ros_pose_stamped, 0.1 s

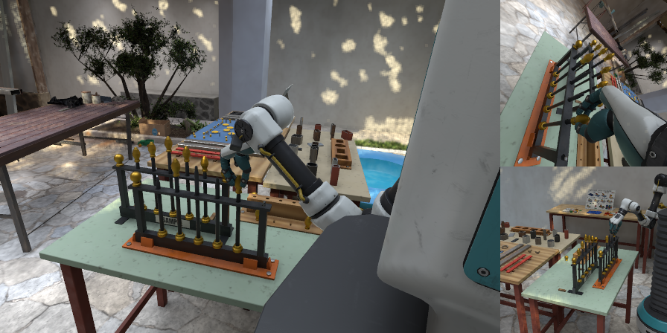R 458 -297 268, 0 -19 -98, 100 -4 1, 15, tips 15 30 124, 24 57 125, 5 63 125, -10 43 56, -22 42 51. Base. Camera 57 250 585, 51 -77 -38, -82 -57 4
pose: {position: {x: 0.4581, y: -0.2973, z: 0.2681}, orientation: {x: 0.718, y: 0.689, z: -0.065, w: 0.070}}
gripper: {position: 0.0146}
thumb: {thumb_x: 0.0147, thumb_y: 0.0303, thumb_z: 0.1241}
index: {index_x: 0.0243, index_y: 0.0571, index_z: 0.1252}
middle: {middle_x: 0.0054, middle_y: 0.0626, middle_z: 0.1250}
ring: {ring_x: -0.0104, ring_y: 0.0430, ring_z: 0.0557}
little: {little_x: -0.0220, little_y: 0.0421, little_z: 0.0508}
base: {forward: 0.0000, left: 0.0000, turn_left: 0.000}

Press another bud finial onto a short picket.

pose: {position: {x: 0.4573, y: -0.2964, z: 0.2637}, orientation: {x: 0.718, y: 0.689, z: -0.065, w: 0.070}}
gripper: {position: 0.0004}
thumb: {thumb_x: 0.0178, thumb_y: 0.0503, thumb_z: 0.1172}
index: {index_x: 0.0219, index_y: 0.0472, index_z: 0.1213}
middle: {middle_x: 0.0053, middle_y: 0.0517, middle_z: 0.1201}
ring: {ring_x: -0.0105, ring_y: 0.0432, ring_z: 0.0553}
little: {little_x: -0.0216, little_y: 0.0421, little_z: 0.0509}
base: {forward: 0.0002, left: 0.0000, turn_left: 0.000}
